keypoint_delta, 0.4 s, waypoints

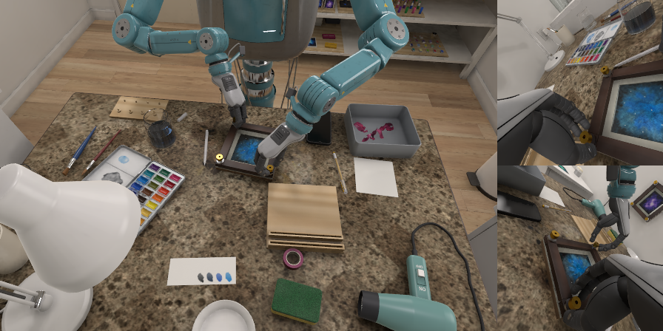R -40 623 650, -1 100 0, 42 0 -91, 24, tips 15 27 124, 24 66 125, 7 67 125. L 57 621 468, 1 100 1, 83 -1 56, 21, tips 15 -29 124, 24 -65 125, 6 -65 125. Base. Camera 672, 0 80 60, 100 0 0

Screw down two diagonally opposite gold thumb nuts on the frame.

R499500499475499479529499523t500500500i500501500m500500501 L499499500474500522524501479t500501500i499500500m501499500 B500500500
